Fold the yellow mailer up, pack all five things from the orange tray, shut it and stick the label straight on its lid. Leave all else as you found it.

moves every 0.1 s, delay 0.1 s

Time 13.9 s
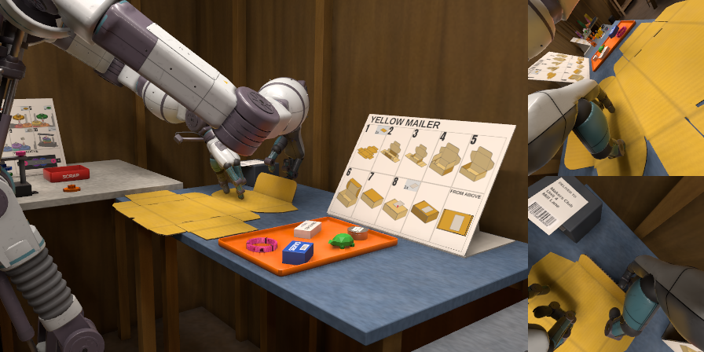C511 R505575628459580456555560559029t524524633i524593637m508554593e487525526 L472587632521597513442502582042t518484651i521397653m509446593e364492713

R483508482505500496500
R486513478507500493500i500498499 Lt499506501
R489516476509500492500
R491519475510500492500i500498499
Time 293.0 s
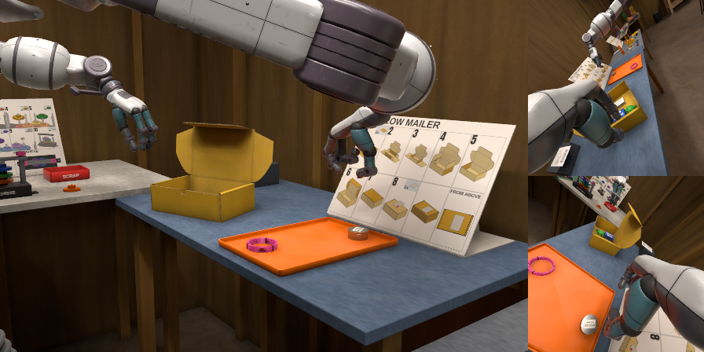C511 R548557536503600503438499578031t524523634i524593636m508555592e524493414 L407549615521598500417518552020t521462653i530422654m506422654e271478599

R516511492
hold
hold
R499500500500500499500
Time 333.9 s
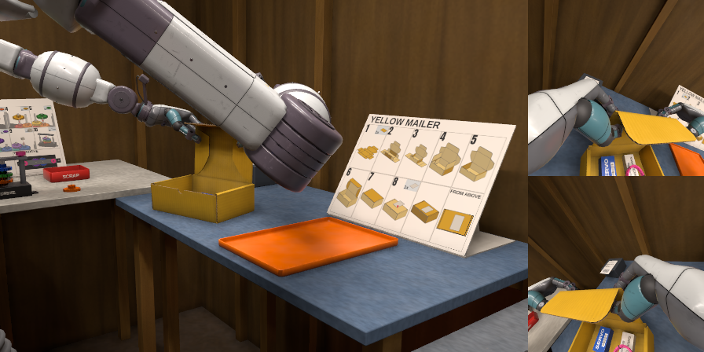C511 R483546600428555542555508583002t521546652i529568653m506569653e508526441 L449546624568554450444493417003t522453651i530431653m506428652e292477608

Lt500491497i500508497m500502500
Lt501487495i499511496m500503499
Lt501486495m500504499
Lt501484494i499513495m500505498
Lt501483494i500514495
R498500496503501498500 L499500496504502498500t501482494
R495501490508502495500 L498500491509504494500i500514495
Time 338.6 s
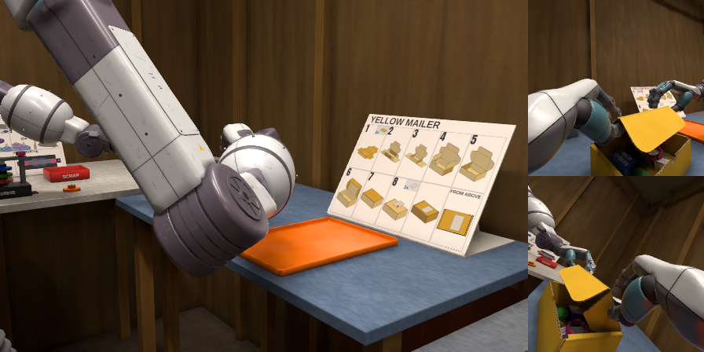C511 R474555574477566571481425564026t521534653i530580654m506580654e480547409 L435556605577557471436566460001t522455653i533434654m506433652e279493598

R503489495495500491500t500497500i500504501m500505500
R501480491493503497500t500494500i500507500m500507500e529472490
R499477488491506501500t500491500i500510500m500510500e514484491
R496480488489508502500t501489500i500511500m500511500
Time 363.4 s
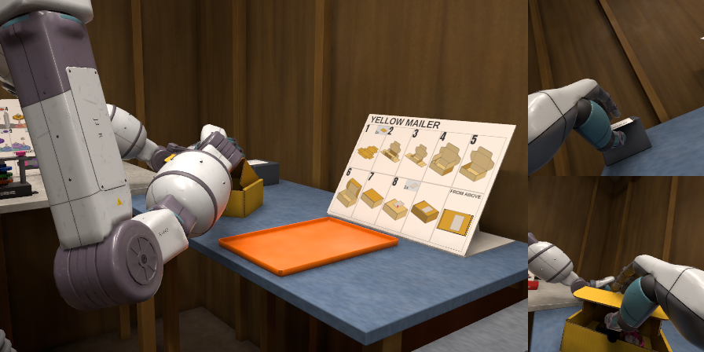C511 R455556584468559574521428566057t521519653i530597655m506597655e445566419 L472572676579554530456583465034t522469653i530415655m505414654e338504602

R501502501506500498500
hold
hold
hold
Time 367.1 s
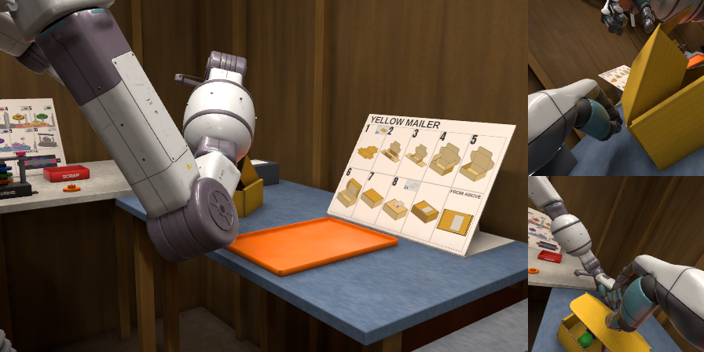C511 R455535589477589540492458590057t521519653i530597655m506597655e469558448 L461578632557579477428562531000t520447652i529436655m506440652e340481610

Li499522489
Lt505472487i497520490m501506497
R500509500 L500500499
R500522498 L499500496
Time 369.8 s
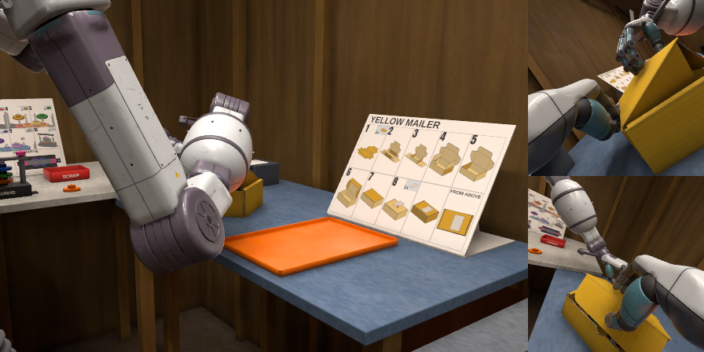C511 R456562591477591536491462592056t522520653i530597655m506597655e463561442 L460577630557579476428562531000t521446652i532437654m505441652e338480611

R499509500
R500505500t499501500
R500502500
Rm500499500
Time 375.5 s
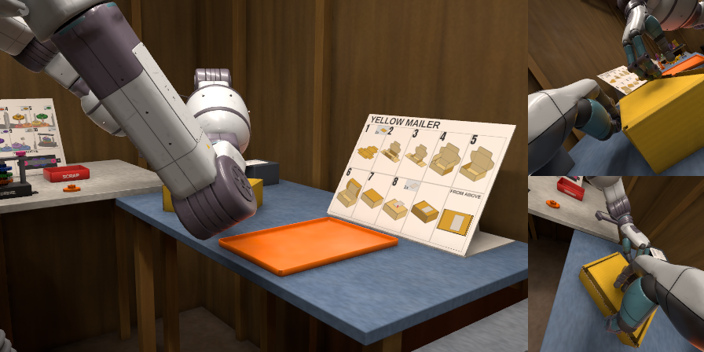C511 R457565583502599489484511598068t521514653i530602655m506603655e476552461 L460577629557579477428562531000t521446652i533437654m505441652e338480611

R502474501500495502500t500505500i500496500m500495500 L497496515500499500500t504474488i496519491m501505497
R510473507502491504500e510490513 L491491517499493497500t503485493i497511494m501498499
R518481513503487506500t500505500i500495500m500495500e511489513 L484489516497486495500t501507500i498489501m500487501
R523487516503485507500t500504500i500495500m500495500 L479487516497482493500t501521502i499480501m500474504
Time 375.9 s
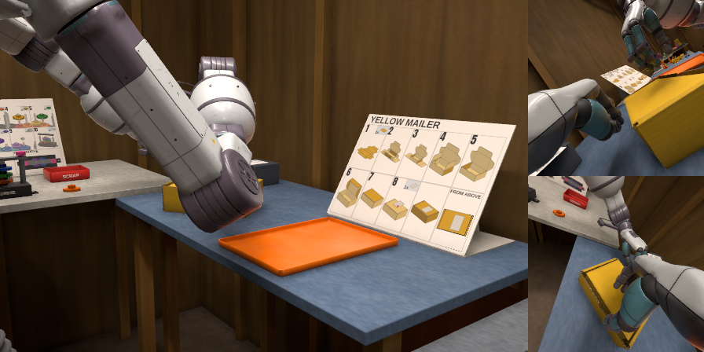C511 R459556585499600491474508596060t521518653i530599655m506598655e480548466 L458575635560577480427564525000t521446651i532436654m506438652e331480611

R526488519503484507500t500504500i500494500m500495500 L481484517497482492500t500524503i500484501m500479503
R526492519503484507500i500494500m500495500 L486489518497482492500t500518502i499486500m500486501
R527492519503485507500t500504500i500493500m500495500 L493492522497482492500m500496499
R527492519503485507500t500504500i500493500m500495500 L500496524497482492500
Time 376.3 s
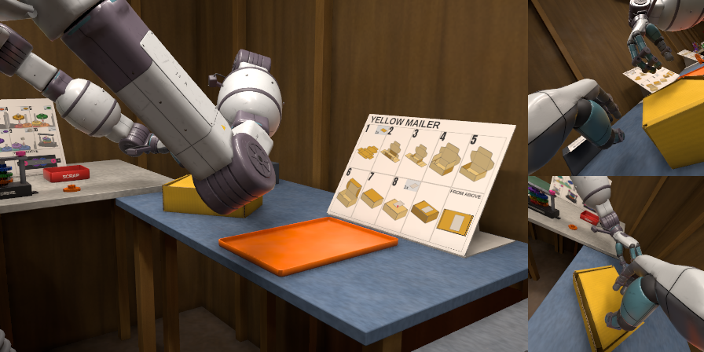C511 R468552592491599494453501589051t522522653i530593655m506593655e485543472 L452569642571570492430571505029t521467654i531418655m506416655e316484610

R527492519503485507500t500504500i500493500m500495500 L506498525498482492500i500499500e489529489
R526495520503485507500t500504500i500493500m500495500 L508501525498482492500
R526496521503485507500t500504500i500493500m500495500 L509500525498482492500
R526499522503485507500t500504500i500493500m500495500 L509502525497481492500
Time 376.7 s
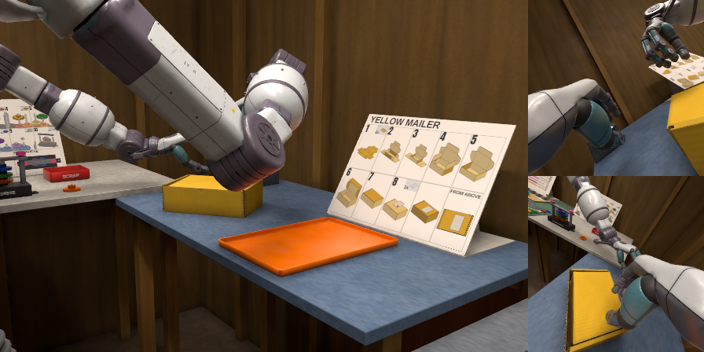C511 R479548600482598496435491575039t522526653i530584655m506587655e489534483 L454567654578562509439578485034t522469653i530415655m506415654e310495606

R524500521503486506500t500504500i500493499m500495500 L510501525498482493500
R514501513501491503500t500505500i500493499m500495500 L513504523499485494500
R505500504t500505500i500494500m500495500 L516506521499489495500e522522490
Rt500505500i500495500m500495500 L520509517500493497500
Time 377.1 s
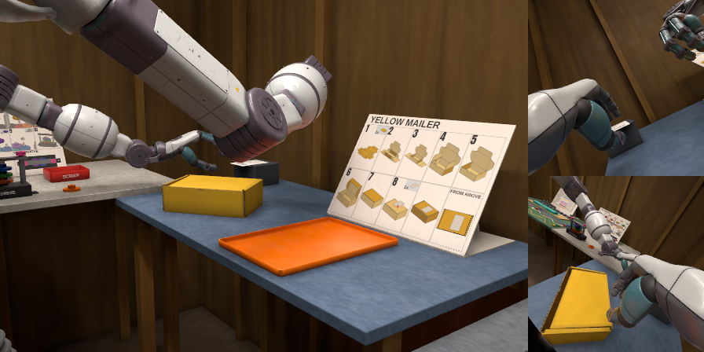C511 R488548609473596495423482561027t522531653i530575654m506581655e490524497 L458568665579556525452582468034t522469654i530415655m506415654e312509600

Rt500505500i500495500m500495500 L523509514
Rt499505500i500494500m500495500 L525508513
Rt499505500i500495500m500495500 L524505515
Rt500505500i500495500m500495500 L518502513
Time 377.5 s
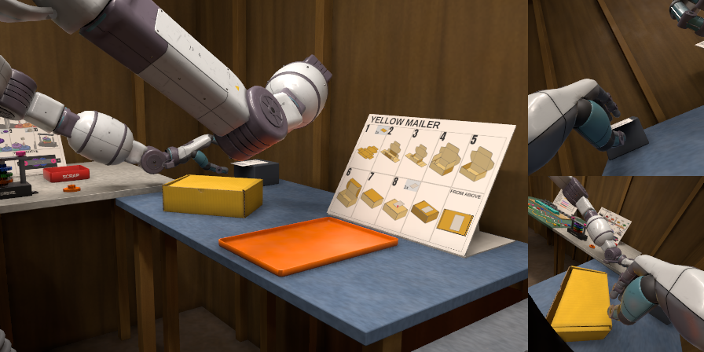C511 R488548608474596495423482561015t522537653i530569655m506575655e490524497 L467571672579554529456583466034t522469654i530415655m506415654e327513599

Rt500506500m500495500 L510500508
Rt500506500m500494500 L504499503
Rt500506500m500494500
Rt500506500
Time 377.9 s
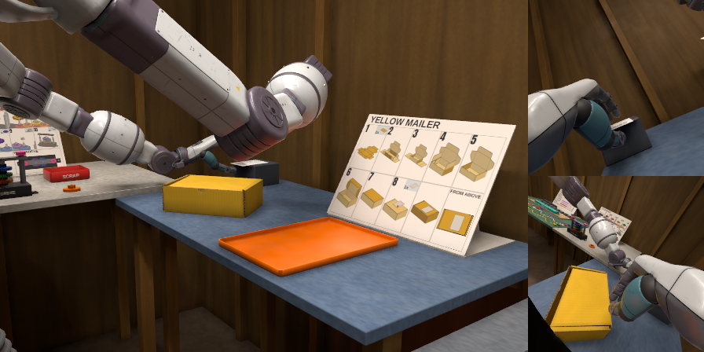C511 R488548608474596495423483561003t521543653i530564655m506568655e490524497 L472571676579554530456583466034t522469654i530415655m506415654e335512598

Rt500506500 L500501500
Rt500504500 Lt500497500i500503500m500502500
Rt501509497i500494498m500497499 Lt500494500i500506500m500505500
Rt501513495i500491496m500496498
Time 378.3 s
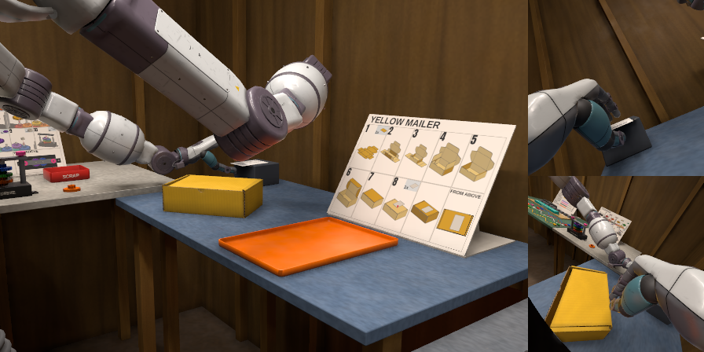C511 R488548608474596495423483561000t521549654i530565655m506564655e490524497 L472572676579554530456583466032t522468654i530416655m506415654e335512598

Rt502520492i499486494m501494497 Lt500495500i500506500m500505500
Rt504531486i498479490m501491495 Lt500495500i500506500m500505500
Rt505533484i498477489m501491495 Lt500495500i500506500m500505500
Lt500495500i500506500m500505500
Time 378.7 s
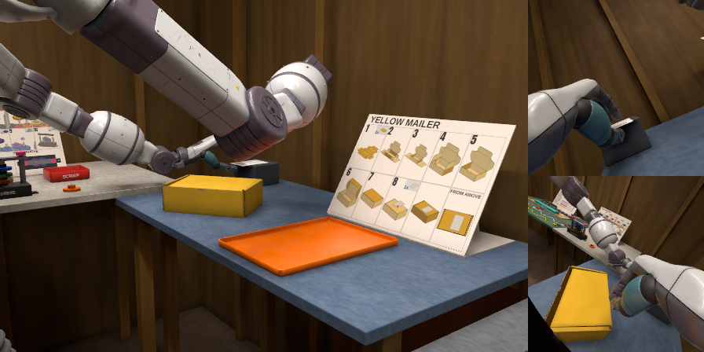C511 R488548608474596495423483561000t521552652i530564654m506561653e490524497 L472572676579554530456583466020t522462654i530423655m506421655e335512598

Rt504528487i496480490m500493496 Lt500495500i500506500m500505500
Lt499495500i500506500m500505500
Rt504526488i497481491m500494496 Lt499495500i500507500m500505500
Rt504524489i497482492m501495497 Lt500495500m500505500
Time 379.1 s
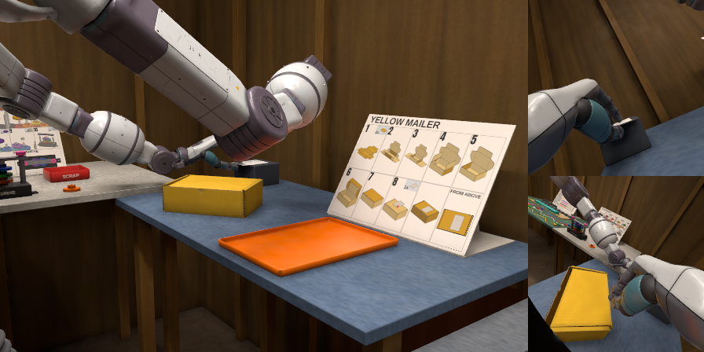C511 R488548608474596495423483561000t521554652i532563654m506560653e490524497 L472572676579554530456583466007t522456654i530430655m506427655e335512598

Lt500494500m500505500
Rt504526488i497481491m501494497 Lt500498499i500503499m500501499
Ri498480490 Lt501493498i500506498m500502499
Ri496481491 Lt501489496i499509497m500504498
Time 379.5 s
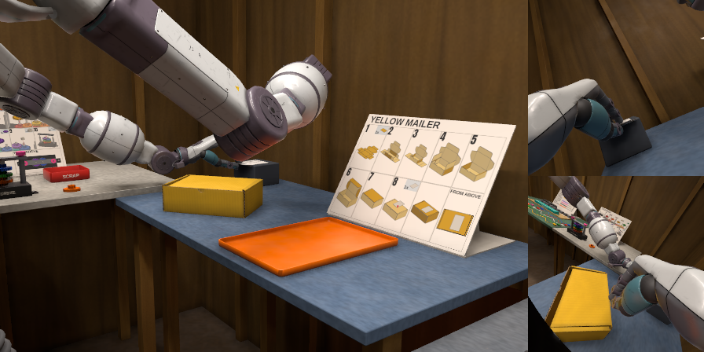C511 R488548608474596495423483561000t521555651i535561654m506561653e490524497 L472571676579554530457583466001t521453654i530434655m506431655e335512598

Ri494484492 Lt502485495i499511496m501505498
Ri498481491m501493496
Ri497482491
hold
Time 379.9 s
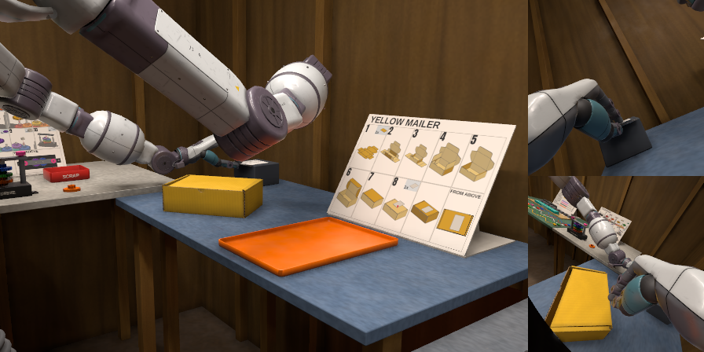C511 R488548608474596495423483561000t519556651i531563654m506562653e490524497 L472571676579553530457583466000t521452653i530435655m506431655e335512598

Rt506525488i498480490m501492495
Rt506526487i498479490m501491495 L500498500
Rt506527487 L500492500
Rt506527486 L497482498
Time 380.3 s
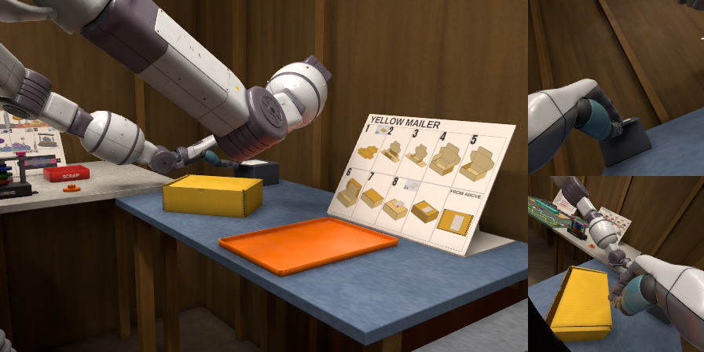C511 R488548608474596495423483561000t520557651i532562654m506562653e490524497 L473571676579553530457583466000t521451653i530435655m506432654e334512598

Ri497478489 L492472494e472488508
L488463491500498500500
L487459489500494500500
L489465485500493500500
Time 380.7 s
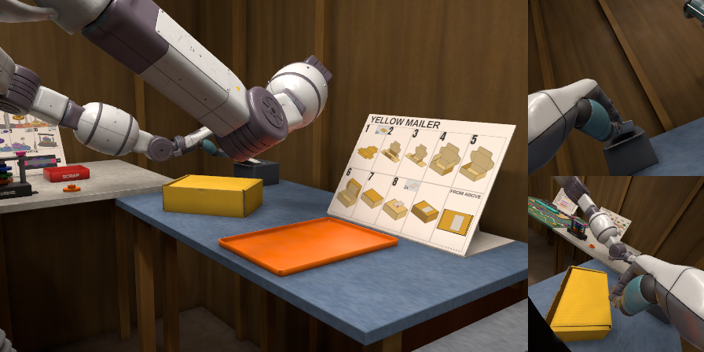C511 R488548608474596495423482561000t519557651i531563654m506562653e490524497 L469558674578554532457583464000t521450653i530436655m506432654e320512599

L492474478500493500500e472526482
L495482472500493499500
L496489465501493499500
L497494457501491499500
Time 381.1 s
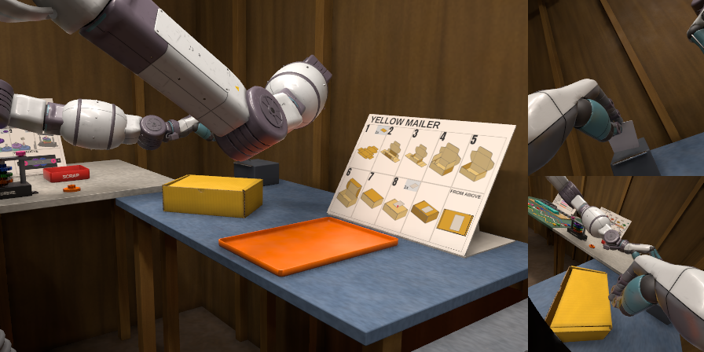C511 R488548608474596495423482561000t519557651i531563654m506562653e490524497 L466547664574554540461583459000t521450653i530436655m506432654e309520593

L497498451500490500500
L497500448500490500500
L498499448501490500500e497511491
L498500448500490500500
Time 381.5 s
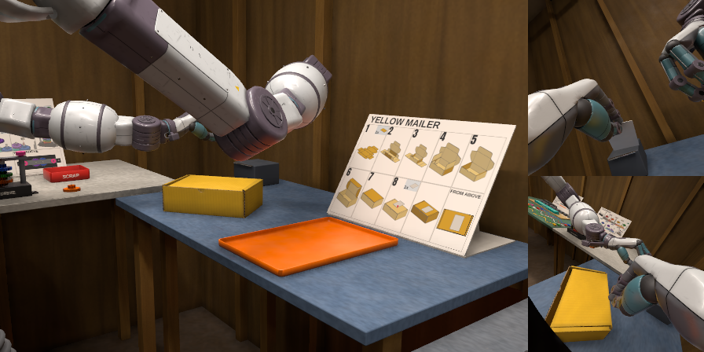C511 R488548608474596495423482561000t519557651i531563654m506562653e490524497 L464546646568554549467583455000t521450653i530436655m506432654e305523590

L498499449500490500500
L498499449500490500500
L498499449501489500500
L499499448501489500500e517524480
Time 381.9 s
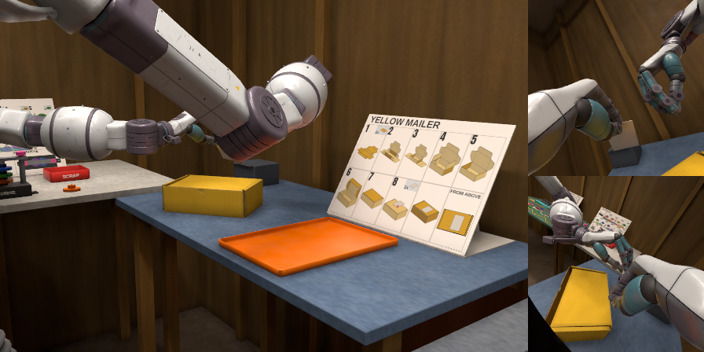C511 R488548608474596495423482561000t519557651i531563654m506562653e490524497 L462545621559554559475583450000t521450653i530436655m506432654e308533582

L499499448500489500500
L499497450501489500500
L499500460501492500500
L500500480
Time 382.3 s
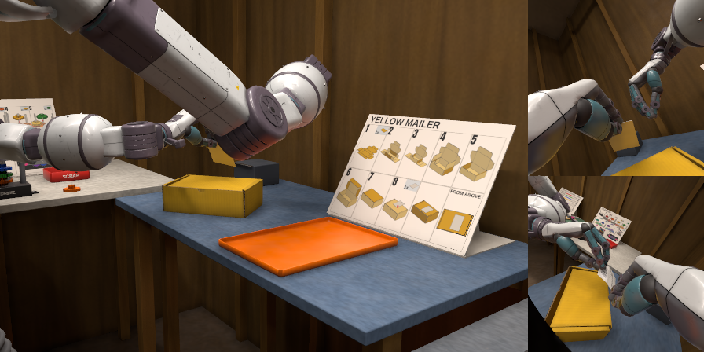C511 R488548608474596495423483561000t519557651i531563654m506562653e490524497 L460545600550554568482583447000t521450653i530436655m506432654e315543572

L500499496
L500501502500499500500
L500501501
hold
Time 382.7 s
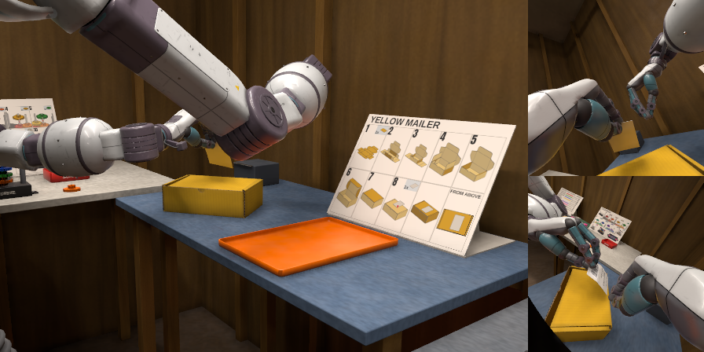C511 R488548608474596495423483561000t519557651i531563654m506562653e490524497 L460544598548554569483583447000t521450653i530436655m506432654e316544572

L501502500500499498500
L501507502499497494500
L501510503497495492500
L502510504497494492500e510509490
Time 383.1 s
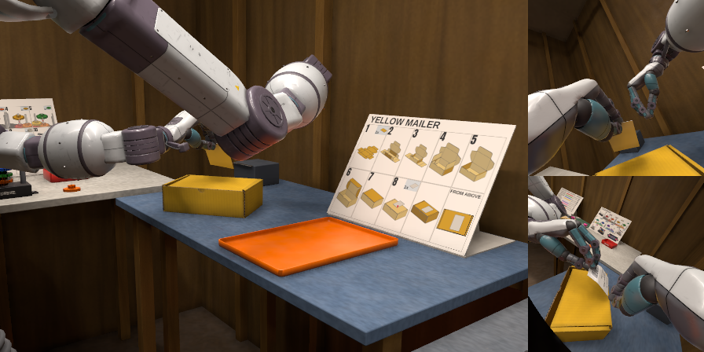C511 R488548608474596495423483561000t519557651i531563654m506562653e490524497 L460546598549552570489583445000t521450653i530436655m506432654e318547569

L502508503498495494500
hold
hold
hold
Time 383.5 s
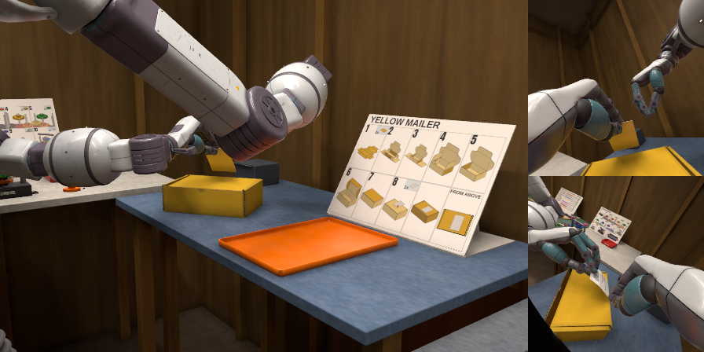C511 R488548608474596495423483561000t519557651i531563654m506562653e490524497 L461549599549551571498582443000t521450653i530436655m506432654e320548567

hold
hold
L499500500
hold
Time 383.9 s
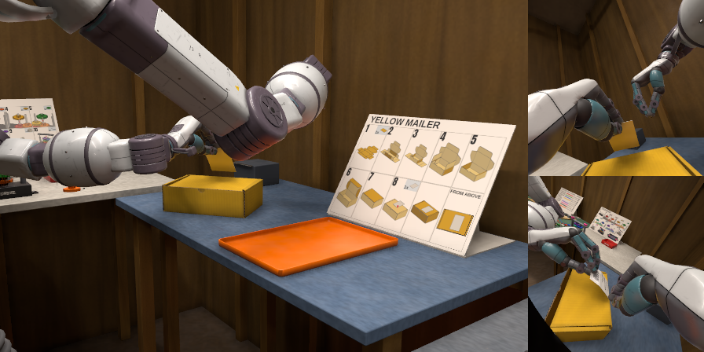C511 R488548608474596495423483561000t519557651i531563654m506562653e490524497 L461549599549551571498582443000t521450653i530436655m506432654e320548567

L499500500500500499500
hold
hold
L499504496
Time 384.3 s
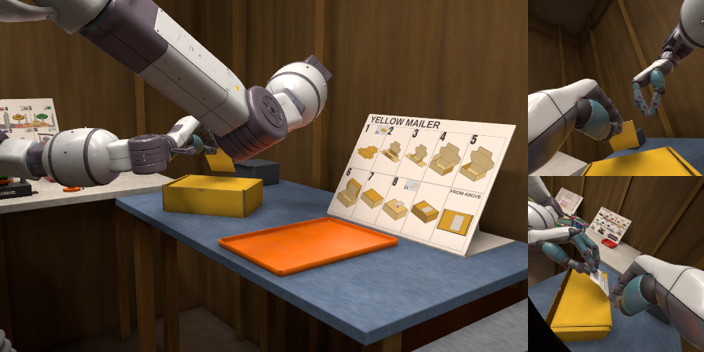C511 R488548608474596495423483561000t519557651i531563654m506562653e490524497 L461549599549551571499582443000t521450653i530436655m506432654e320548567

L498509492
L498510493
R497501501 L499509497501500500500
R481507504499500499500 L498511495503500500500
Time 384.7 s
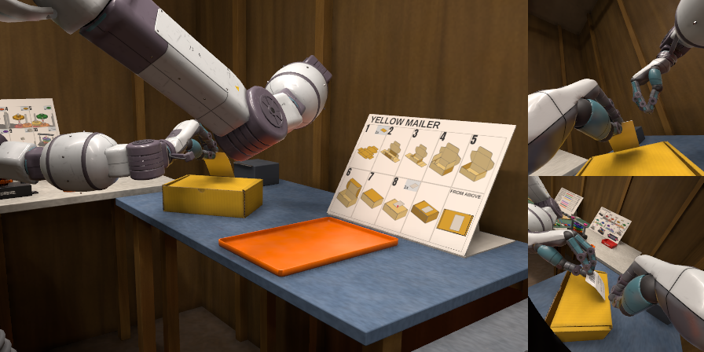C511 R488548608474596495423482561000t519557651i531563654m506562653e490524497 L460552597549550571499582443000t521450653i530436655m506432654e319550565

R463515508497499497500 L497514492505500499500
R454519510495498496500 L497517490506500498500
R456519510495498496500 L497517491507500497500e500503495
R465530505496498496500 L497520492507500498500e501503496
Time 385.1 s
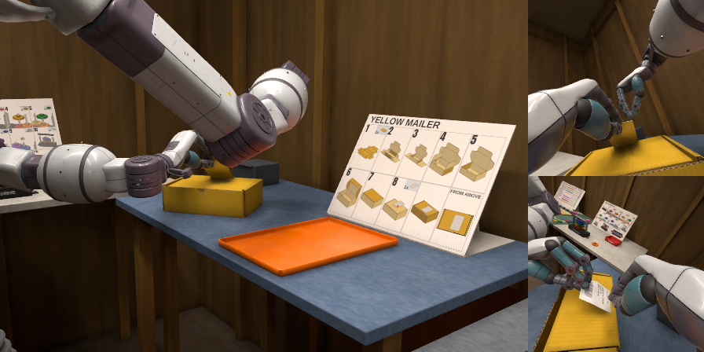C511 R473554611478597489421489560000t519557651i531563654m506562653e485527499 L459558593550544575501586449000t521450653i530436655m506432654e318551562

R477538501496499497500 L498518493506500498500
R489532498 L500512495504500499500
R496517499500500499500
R498510499
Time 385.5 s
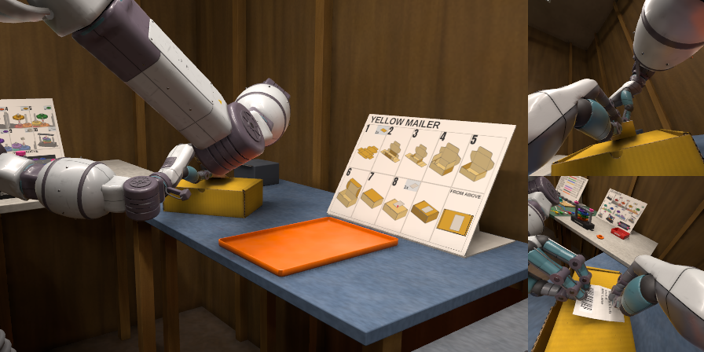C511 R465568612482597485420495560000t519557651i531563654m506562653e479532500 L458563591551536578503590456000t521450653i530436655m506432654e319553560

R497509499
hold
hold
R500506499
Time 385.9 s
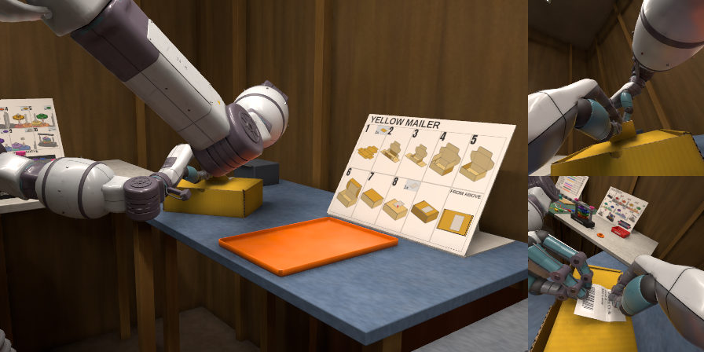C511 R464569612483597485420495560000t520557651i531563654m506561652e479532499 L458564591551537578503590456000t521450653i530436655m506432654e319553560

hold
Lt502492497i500508497
Lt501497499i500503499m500501499
Lt500501500i500499500m500499500
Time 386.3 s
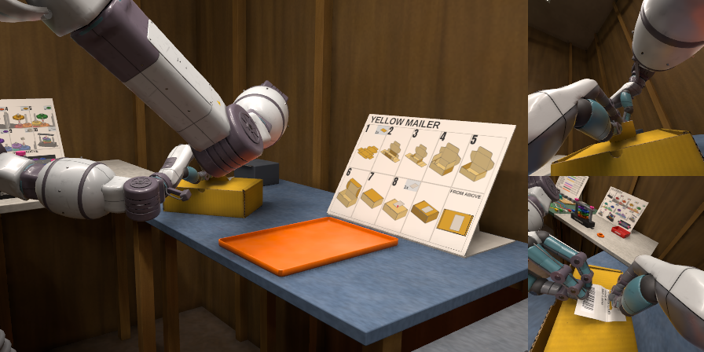C511 R464569612483597485420495560000t520557651i531563654m506561652e479532499 L458564591551537578503590456000t521451653i530436655m506432654e319553560

hold
Li500498500m500498500
Lt500501500m500498500
Lt500502500i500496500m500496500
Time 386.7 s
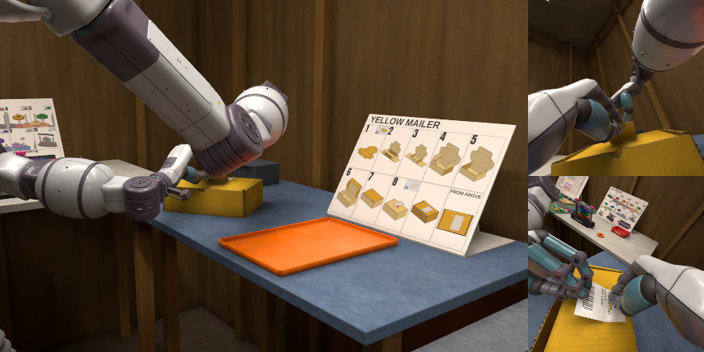C511 R464569612483598485420495560000t520557651i531563654m506561652e479532499 L458564591551537578503590456000t521453653i530434655m506431654e319553560

Lt501507500i500492500m500493501
Lt501509500i500490500
Lt501509499
Lt502507499
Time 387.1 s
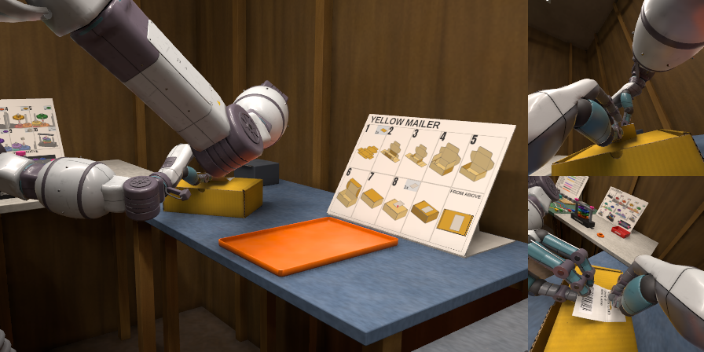C511 R464569612483598485420495560000t520557651i531563654m506561652e479532499 L458563591551537578503590456017t520462653i530425655m506424655e319553560

hold
L500500499t502501500
L499500496t502499501
L499500493t502497501
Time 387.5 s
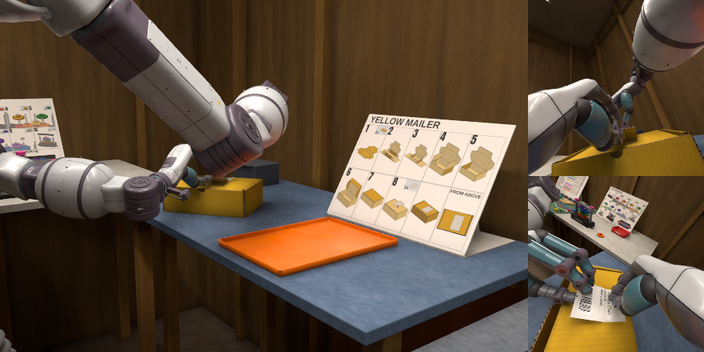C511 R464569612483597485420495560000t520557651i531563654m506561652e479532499 L458564591551537578502590456022t520467653i530423655m506424655e319553560

L498499490t503496500
L497499488t503495500
L497499489t503494499
L497499490t502494499
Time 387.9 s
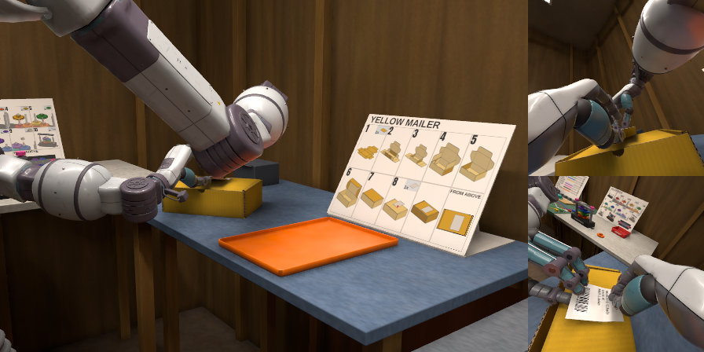C511 R464569611483597485420495560000t520557651i531563654m506561652e479532499 L457563587551537578502590456019t522464654i530423655m506424655e318554558

L497499489t500496499
L498500492
L499500496t498500500e500499501
hold
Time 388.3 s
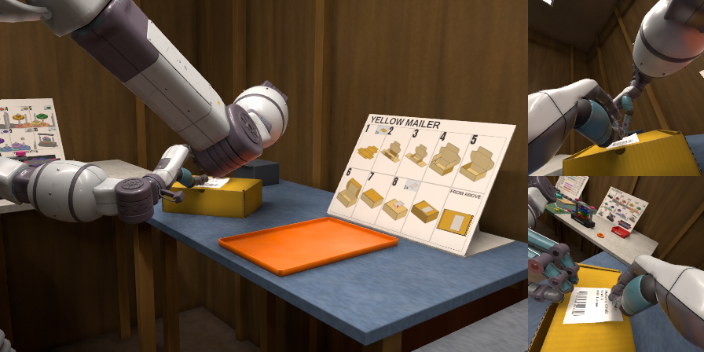C511 R464569611483597485420495559000t520557651i531563654m506561652e479532499 L456563583551537578502590456015t522460653i530423655m506424655e317555557

hold
hold
hold
hold
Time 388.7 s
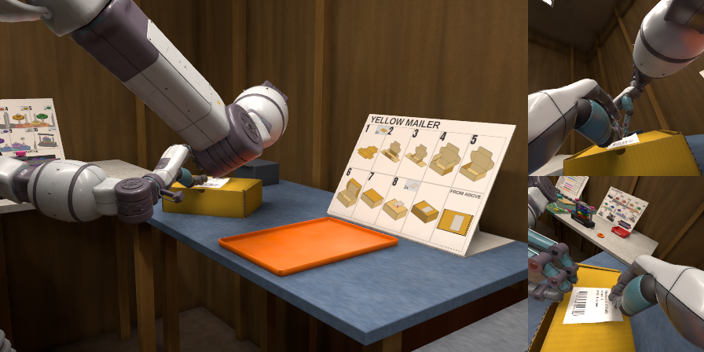C511 R464569612483597485420495559000t520557651i531563654m506561652e479532499 L456563583551537578503590456016t521460653i530423655m506424655e317554558

L501501501
L501501502
L501501502
hold
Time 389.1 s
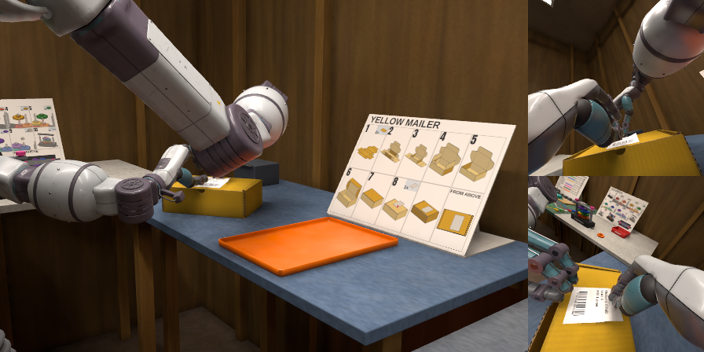C511 R464569612483597485420495559000t520557651i531563654m506561652e479532499 L456563584551537578503590456016t521460653i530423655m506424655e318554558

hold
R501496500 L495499491
R500488499500499500500t506526487i497479489 L490497482
R498487495503495498500t505515493i498489494m500499498 L488495478
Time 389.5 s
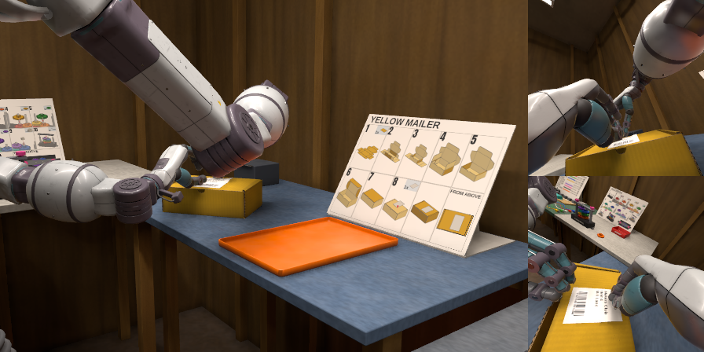C511 R464567611483597485419495559000t520557650i531563654m506562653e479532499 L454563580551537578502590456016t521460653i530423655m506424655e316555556

R496493489506491496500t503491500i499509500m499514501 L488495480e492501496
R495500486508489495500t502475503i500516501m500519501 L492499487
R496500486508488494500t502473504i500519501m500516502 L498500496
R496500487508488494500t501480503i499515501m500513501
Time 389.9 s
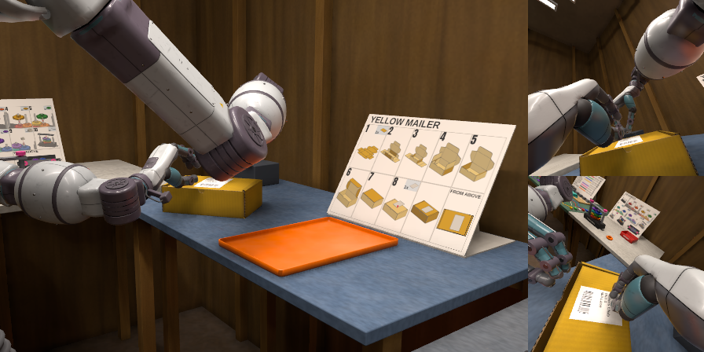C511 R463565607491599493412495548011t521544652i531573654m506576654e481533496 L450561574551537578502590456016t521460653i530423655m506424655e313556555

R496502487507489495500
R496507487504493497500t500498500
R496511487
R498514492500500501500
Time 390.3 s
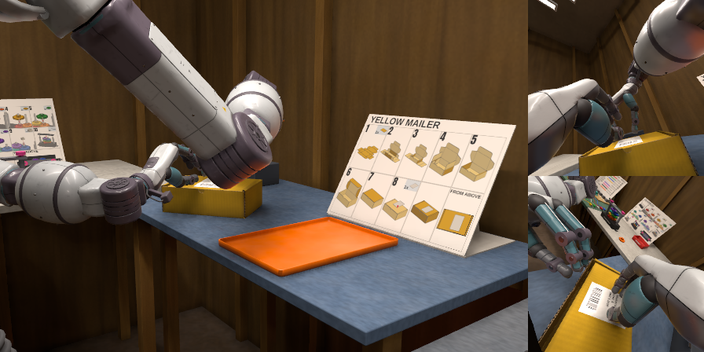C511 R461567601498600501407498536034t522531653i530585655m506585654e482537488 L451561574551537578502590456016t521460653i530423655m506424655e314556555

R499513497
R500509500
R499505499
R498497495
